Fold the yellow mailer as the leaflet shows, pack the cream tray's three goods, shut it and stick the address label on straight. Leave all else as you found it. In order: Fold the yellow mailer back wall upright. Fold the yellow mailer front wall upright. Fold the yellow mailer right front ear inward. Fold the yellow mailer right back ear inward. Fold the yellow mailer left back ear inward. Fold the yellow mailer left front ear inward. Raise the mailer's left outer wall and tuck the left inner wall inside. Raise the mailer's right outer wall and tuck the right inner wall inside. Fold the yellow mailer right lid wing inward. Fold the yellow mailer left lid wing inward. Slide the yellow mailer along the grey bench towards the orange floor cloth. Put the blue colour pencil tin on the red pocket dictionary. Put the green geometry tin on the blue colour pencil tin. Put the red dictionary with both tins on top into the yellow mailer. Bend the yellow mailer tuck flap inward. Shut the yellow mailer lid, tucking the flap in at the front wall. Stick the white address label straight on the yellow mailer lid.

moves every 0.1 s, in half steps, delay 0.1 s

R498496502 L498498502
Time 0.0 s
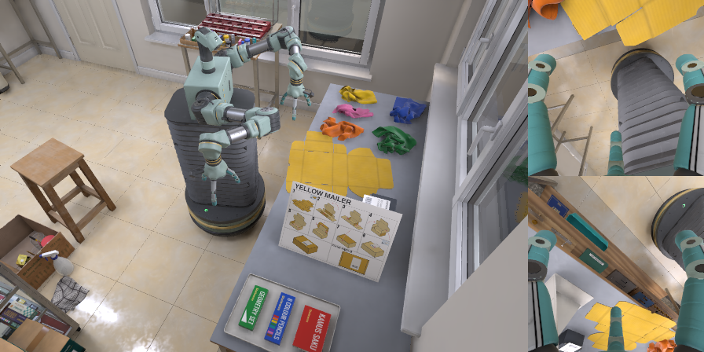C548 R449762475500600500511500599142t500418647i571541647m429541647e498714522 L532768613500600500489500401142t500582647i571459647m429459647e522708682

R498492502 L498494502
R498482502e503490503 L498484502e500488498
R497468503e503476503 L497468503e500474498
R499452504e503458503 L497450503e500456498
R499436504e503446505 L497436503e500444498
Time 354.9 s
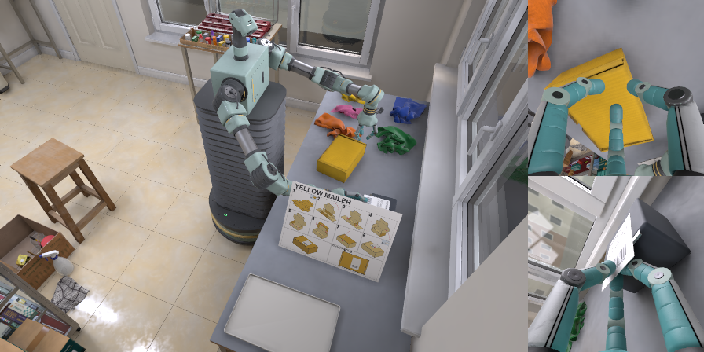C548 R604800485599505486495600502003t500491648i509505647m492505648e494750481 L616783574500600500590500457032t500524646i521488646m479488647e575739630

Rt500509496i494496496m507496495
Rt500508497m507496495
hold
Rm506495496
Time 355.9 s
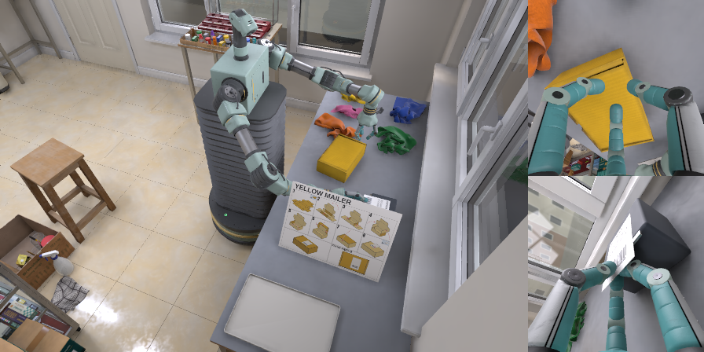C548 R604800485599505486495600502000t500492647i507505646m494505646e494750481 L616783574500600500590500457032t500524646i521488646m479488647e575739630

hold
R491486504
R487476505
R479460510
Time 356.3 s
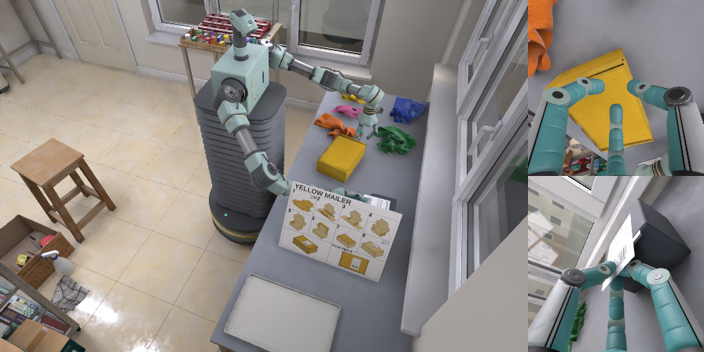C548 R604799485599505486495600502000t500492647i507505646m493505647e494750481 L616783574500600500590500457032t500524646i521488646m479488647e575739630

R468450514e479464473
R456434523
R443424535
R435430555500502500500
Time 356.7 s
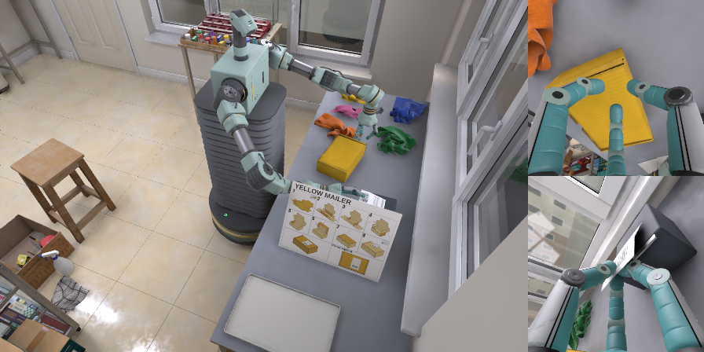C548 R599792487599505486495600502000t500492647i507505646m494505646e490745477 L616783574500600500590500457032t500524646i521488646m479488647e575739630

R430440575500506500500
R427460599500510500500t500507496m505495497
R425476617500514500500
R425484627500516500500e509556526
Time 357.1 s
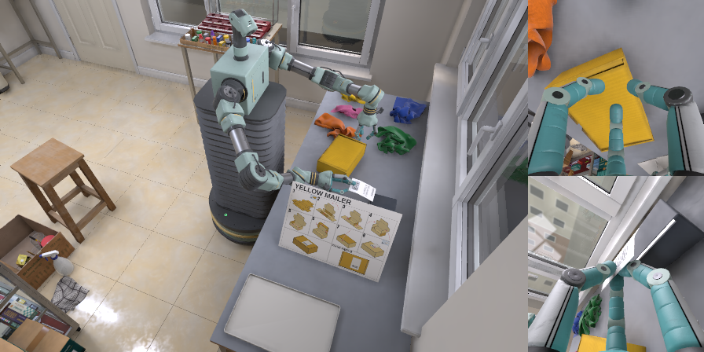C548 R589784498598505483495600502000t500492647i507505646m494505646e484742472 L616783574500600500590500457032t500524646i521488646m479488647e575739630

R426488631500518500500e516570538
R426488631498518500500e522582550
R424488631498518500500e521596564
R423488628498518500500e518608576
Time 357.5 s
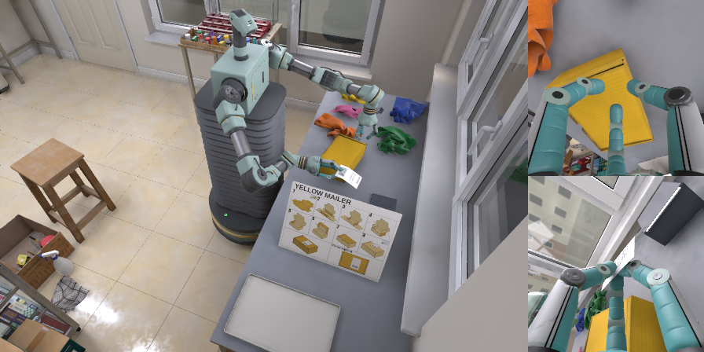C548 R577782518596506474495600503000t500492647i507505646m494505646e484751477 L616783574500600500590500457032t500524646i521488646m479488647e575739630

R425488627500518498500e515614589
R441490620500516498500
R465494615500512498500
R500502611498508500500
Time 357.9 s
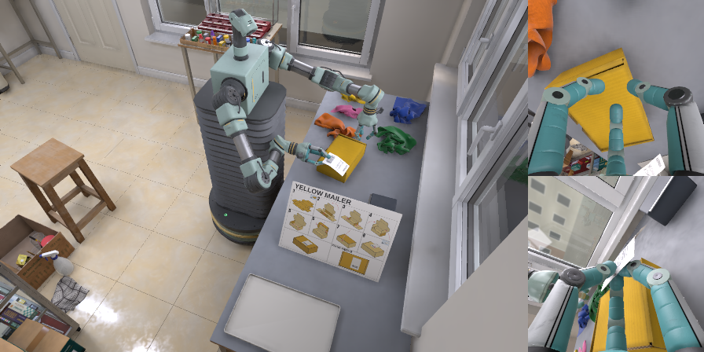C548 R566781536594505466496600503000t500492647i507505646m494505646e487768490 L616783574500600500590500457032t500524646i521488646m479488647e575739630

R531510609
R554516608
R565516604e571528604
R558514591e565516588
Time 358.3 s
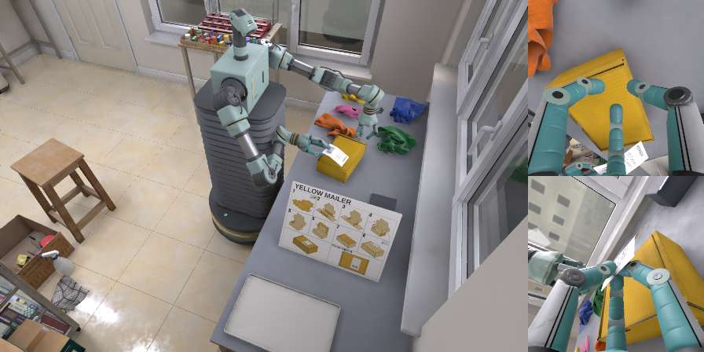C548 R570783553593505463496600503000t500492647i507505646m494505646e493780506 L616783574500600500590500457032t500524646i521488646m479488647e575739630

R546510571
R527506545
hold
hold
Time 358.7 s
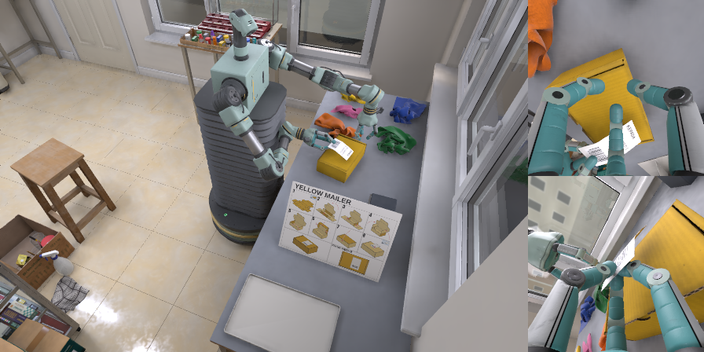C548 R577785564593505463496600503000t500492647i507505646m494505646e501782519 L616783575500600500590500457032t500524646i521488646m479488647e575739630

hold
hold
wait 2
R498498500t500508496i494497496m504495497
hold
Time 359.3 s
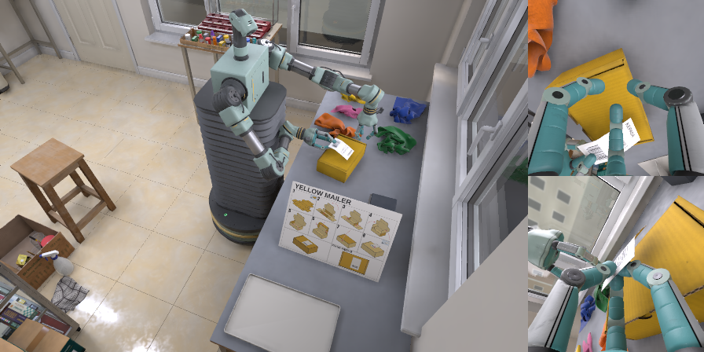C548 R578785564593505463496600503000t500492647i507505646m494505646e502782520 L616783574500600500590500457032t500524646i521488646m479488647e575739630

hold
R504512499507498508500 L475500484498504498500
R506524499511494515500 L450506467495508495500
R506526499517494524500 L420512446493514492500
